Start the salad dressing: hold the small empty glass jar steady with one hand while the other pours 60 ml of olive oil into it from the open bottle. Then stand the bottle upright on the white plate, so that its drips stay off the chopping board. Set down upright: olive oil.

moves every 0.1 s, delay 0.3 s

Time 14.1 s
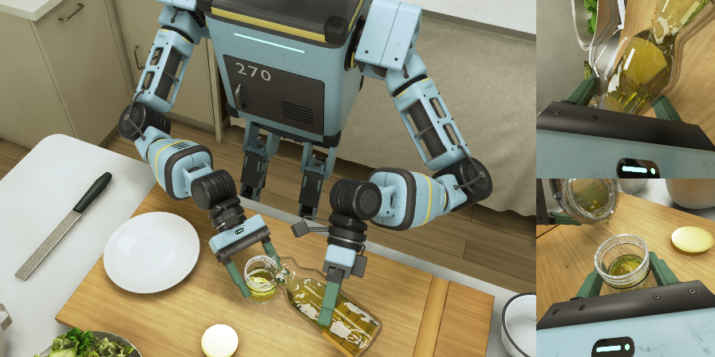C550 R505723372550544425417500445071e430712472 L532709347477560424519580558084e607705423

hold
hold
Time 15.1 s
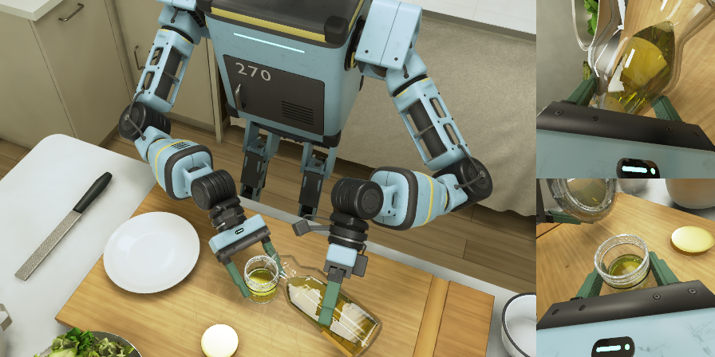C550 R505723372550544425417500445071e430712472 L532708347476561425517579559084e607705423

R490484508 L497495497506500509500
R485481512 L494494496508500511500
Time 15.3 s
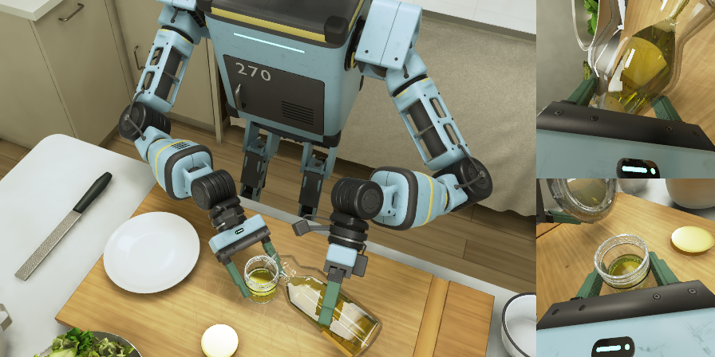C550 R505723372550544425417500445071e430712472 L532708347476561425517579559084e607705423

R478479516500499500500 L490493496510500513500
R472478519 L485493495510500514500
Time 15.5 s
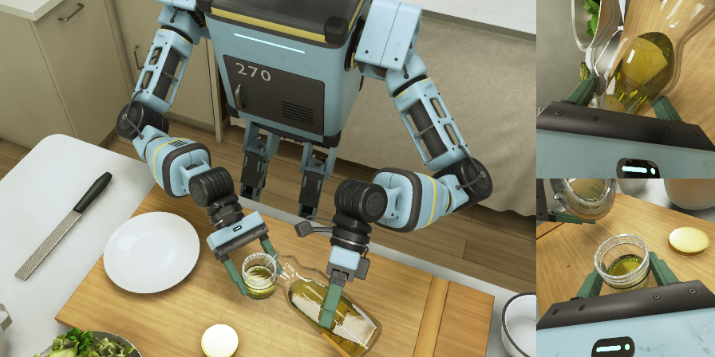C550 R503721373550544425417500445071e429712473 L531708347472563428513577562084e607705423

R466477521e465490515 L481492496510500514500
R463476521499499500500e463487517 L477492497511500514500
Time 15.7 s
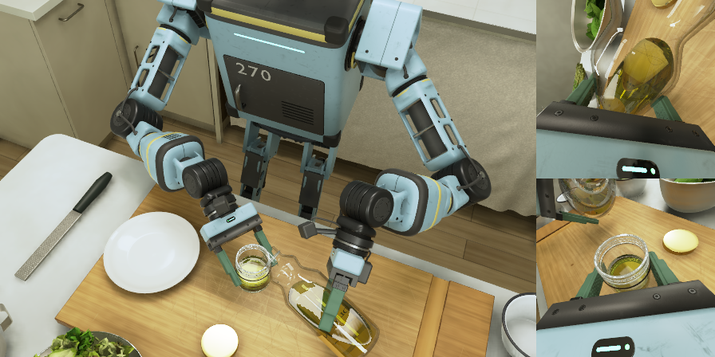C550 R499717376550544425417500445071e425711474 L530707345466565432505573568084e606705422

R462475520 L473491499511500514500
R461475519500499500500 L470491501510500514500
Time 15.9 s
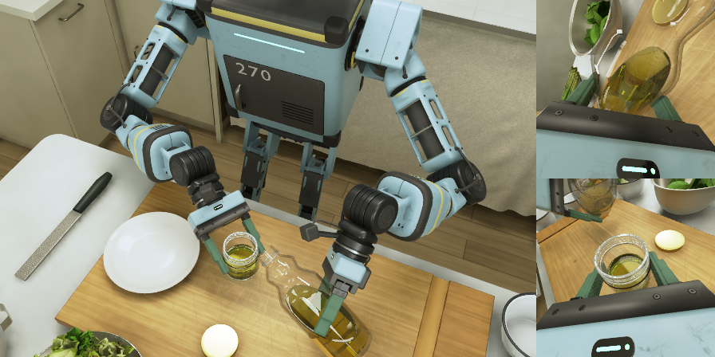C550 R493712380550545426417500444071e419709476 L526706344458566438497568574084e604705421

R460475518501499502500 L466491503510500515500e472506495
R459476518501499506500 L463490505511500515500
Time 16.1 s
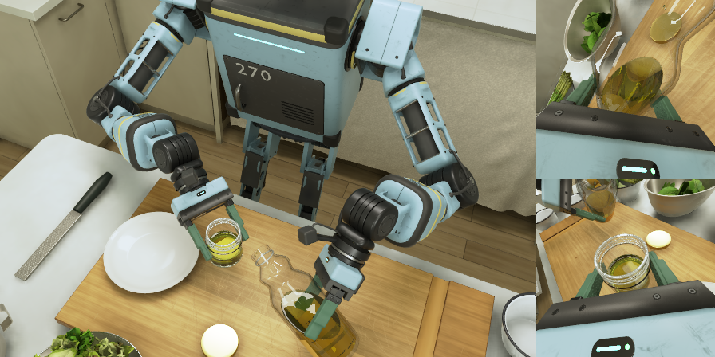C550 R485707384550544426417499444071e411707480 L521705343451567444490560579084e600705419

R459477516502499510500 L458491508511500514500
R459478515504499513500 L455490511511500514500
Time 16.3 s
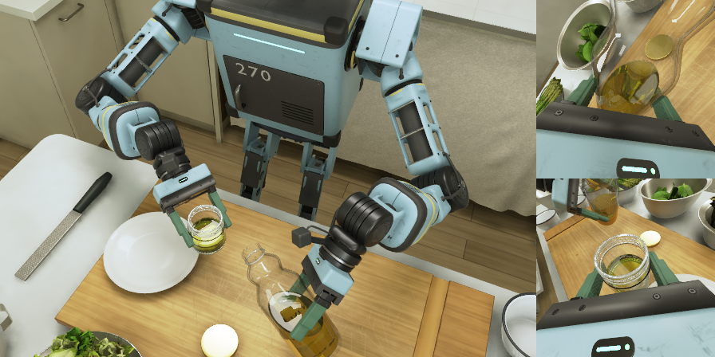C550 R476702388551545426418499443071e404704484 L514703343444565449484552584084e595706418

R462479513504499516500 L452490516511501515500
R465480511504500517500 L451490520510501515500
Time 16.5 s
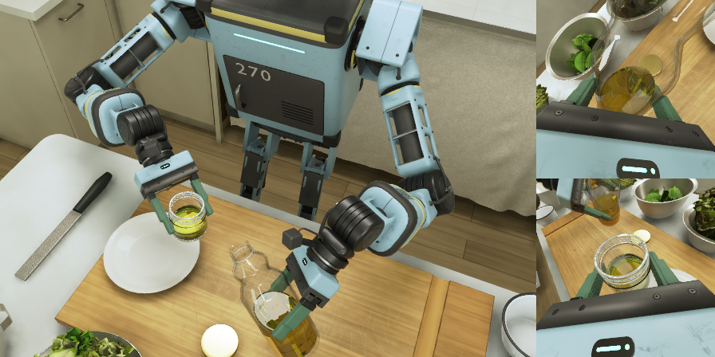C550 R467697392548548427418495443071e398699488 L505701345436562455479542588084e588707417

R467482510504500516500 L450491523510500514500
R468482509504500516500 L451491526510500514500e468511508
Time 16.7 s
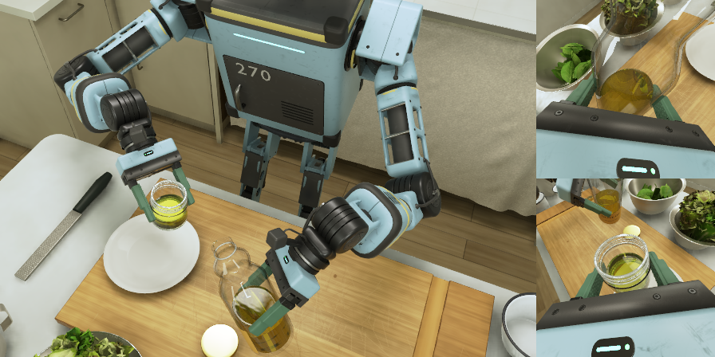C550 R458692395543555429420488442071e393693491 L494700347429559460475532592084e581708416

R469482508504499517500 L453492530509501514500e469513511
R469481507504499517500 L455493533508501512500e472513512
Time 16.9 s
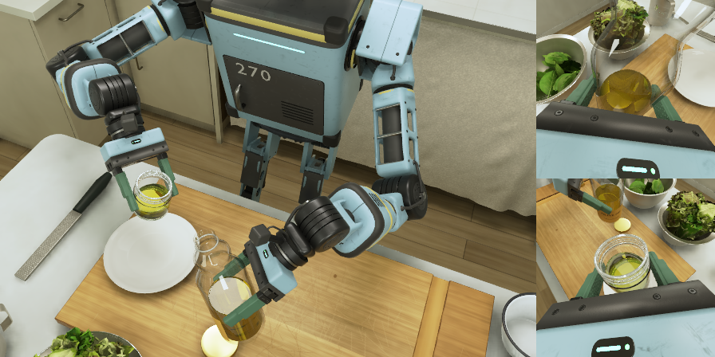C550 R451688397536563431422479441071e390687492 L483698351423553465473521594084e574709416

R468479506505500516500 L458495535506501508500
R467477505504500516500 L459497537503501505500
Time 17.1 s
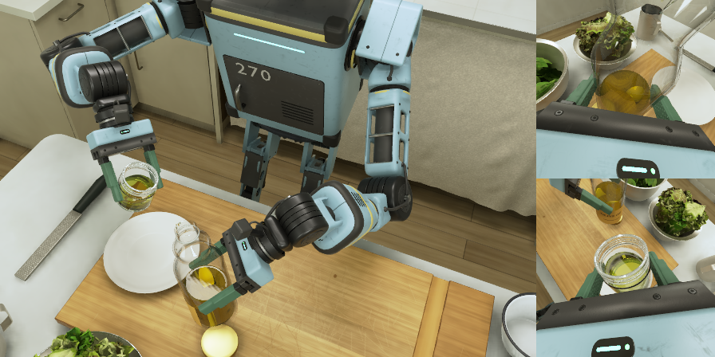C550 R444685399528568433425472440071e388681493 L472697357418548469471511595084e567711418

R470473503504500515500 L462500539
R474472500503500513500 L466504541500501501500
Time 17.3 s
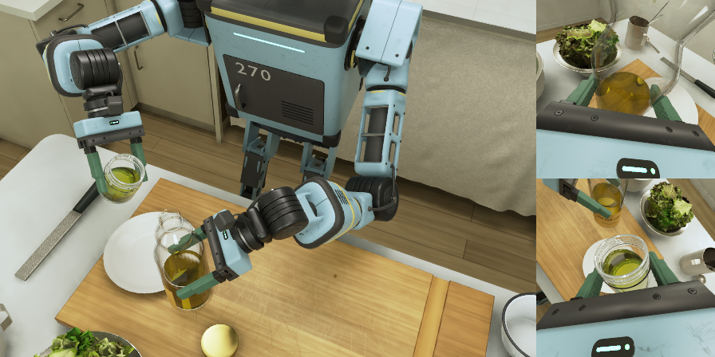C550 R437681400519574435430464438071e387675493 L462696364414542472471503596084e561714420

R485472496502500509500 L473506539
R495476493502500506500 L480509535
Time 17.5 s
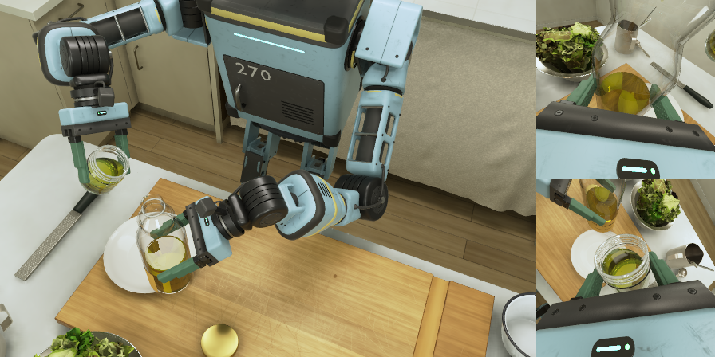C550 R429676401510577438435458437071e387670493 L453696372413541473471501596084e555716422

R505483492 L487513527500501500500
R509489493500500502500 L493514519
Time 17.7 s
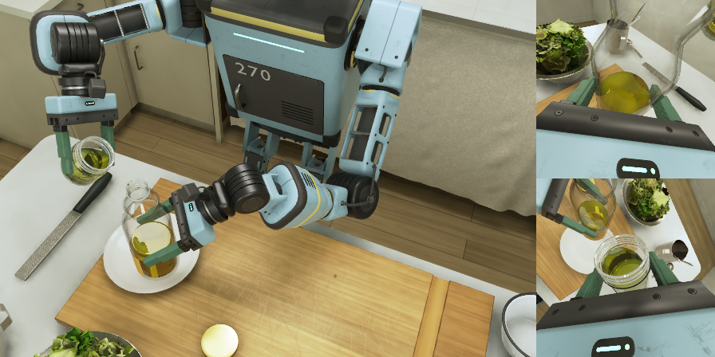C550 R424669400504580439439454436071e388664492 L446697381412540474472501596084e551718425

R509494496 L497512512
R507496498 L499508507
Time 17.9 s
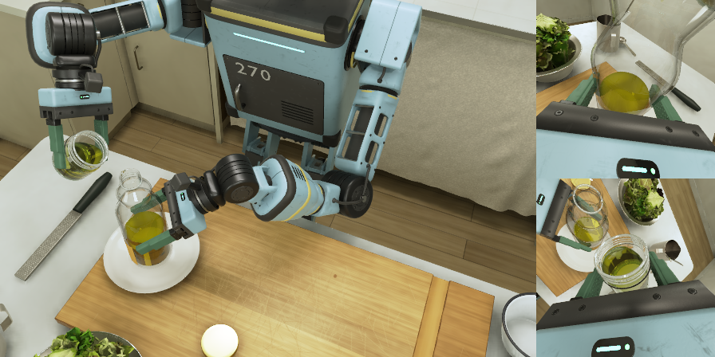C550 R424665399501581441440453435071e390660489 L442700388412541474472501596084e548720428

R504498499 L501503504
L501500502
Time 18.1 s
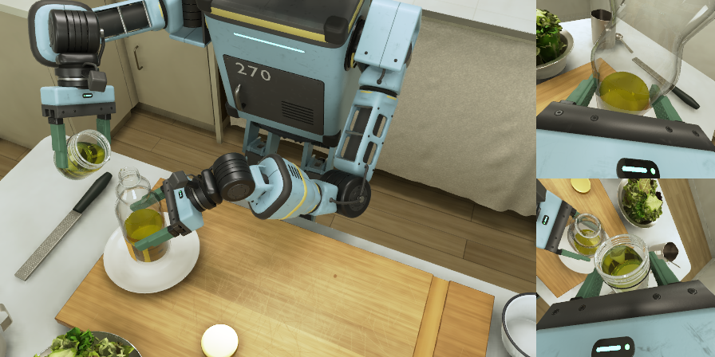C550 R426663397500581441441452435071e392658487 L441704391412541474472501596084e548723431

hold
hold
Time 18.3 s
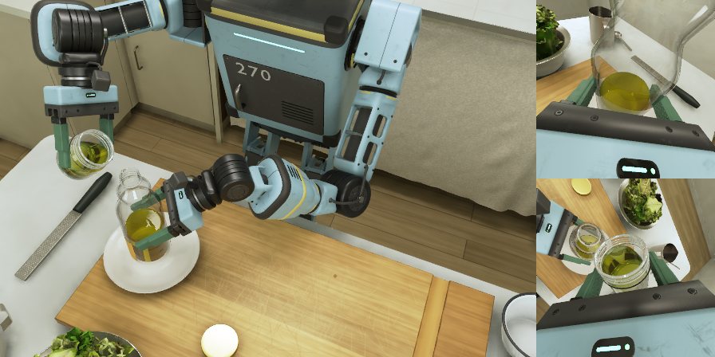C550 R427663397500581441441452435071e393658486 L440705392412541474472501596084e548724432

hold
hold
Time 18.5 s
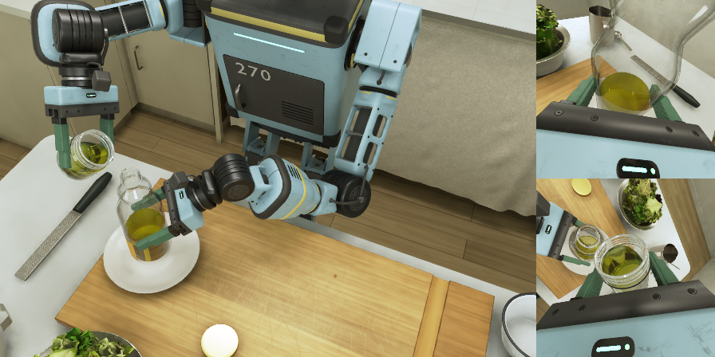C550 R427663396500581441441452435071e393657486 L441705392412541474472501596084e548725432

hold
hold
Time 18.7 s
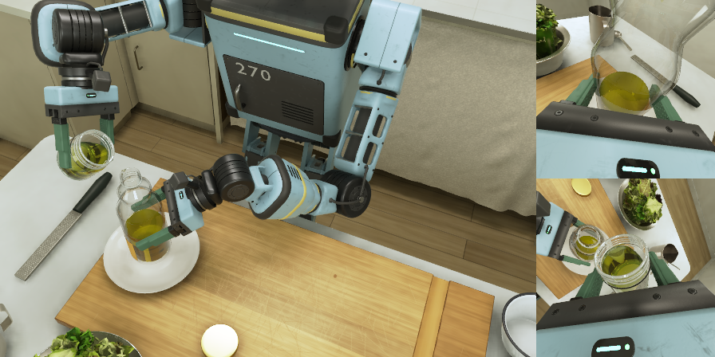C550 R427663396500581441441452435071e393658486 L441705392412541474472501596084e548725432

hold
R503500501500500503500
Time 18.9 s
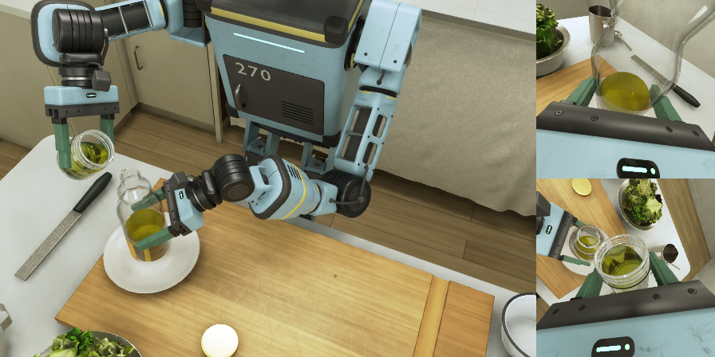C550 R427663396500581441441452435071e393658486 L441705392412541474472501596084e548725432

R506501500501500505500
R509501499501500506500 L501498500
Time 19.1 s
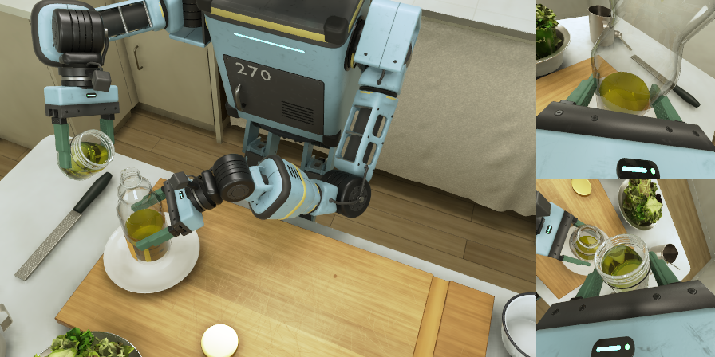C550 R427663396500581441441452435071e393658486 L441705392412541474472501596084e548725432

R509501499501500505500
R507501499501500504500
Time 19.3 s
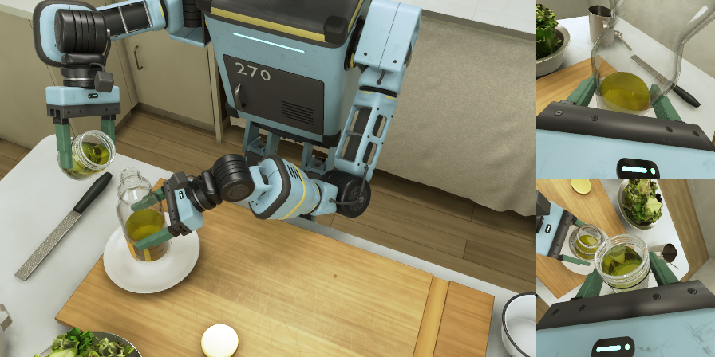C550 R428663397498581441442451435071e393657486 L440705392412541474472501596084e548725432

R505501499501500503500
R503500500
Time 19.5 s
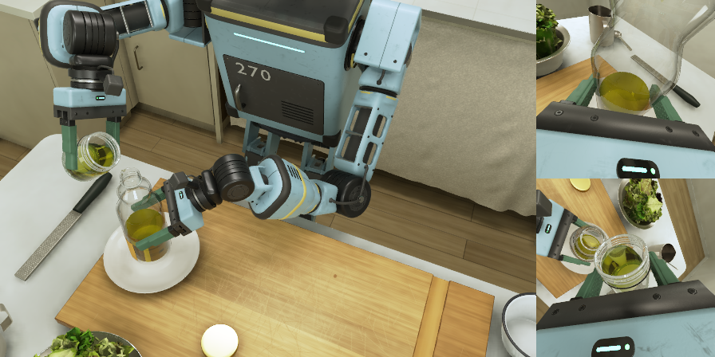C550 R430663396494581442444449434071e395656484 L441705392412541475472501596084e548725432

hold
hold
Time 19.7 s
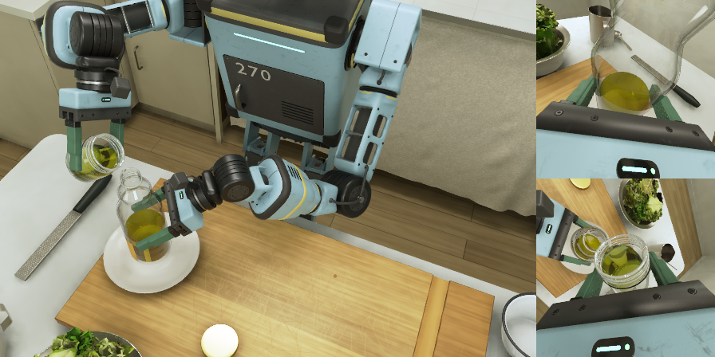C550 R431664396492581442446448434071e396656483 L441705392412541474472501596084e548725432

hold
hold
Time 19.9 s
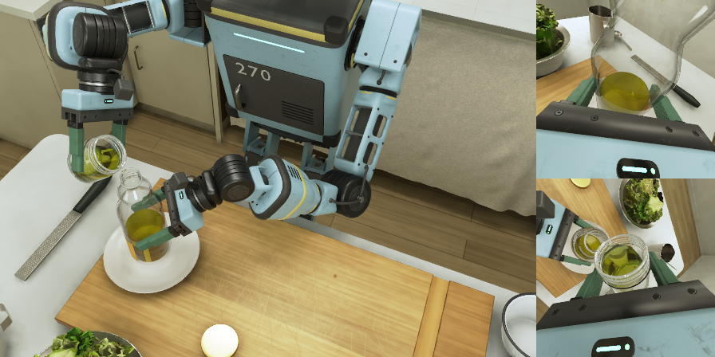C550 R432664396492581443446448434071e397655482 L441705392412541474472501596084e548725432

hold
hold
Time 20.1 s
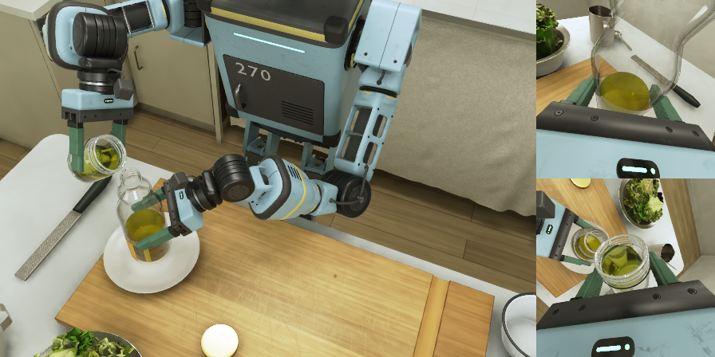C550 R432664396492581443446448434071e397655482 L441705392412541474472501596084e548725432

hold
hold
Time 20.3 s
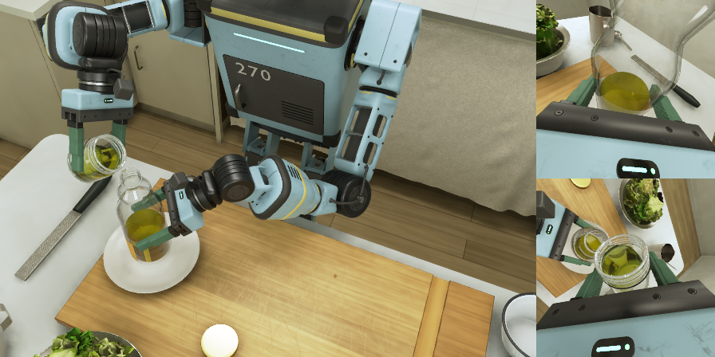C550 R432664396492581443446448434071e397655483 L441705392412541474472501596084e548725432

hold
hold
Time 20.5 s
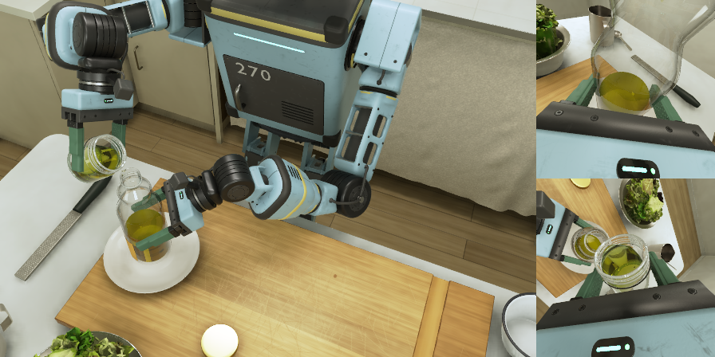C550 R432664396492581443446448434071e397655483 L441705392412541474472501596084e548725432

R501500501501500502500
R501501501501500505500
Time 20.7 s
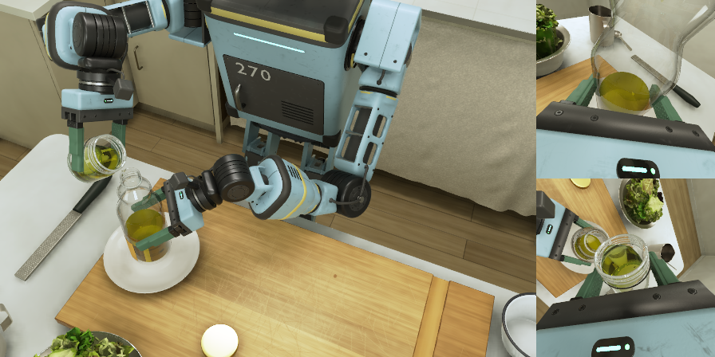C550 R432664396492581443446448434071e397655483 L441705392412541474472501596084e548725432

R502500500502500508500
R502498500502500510500
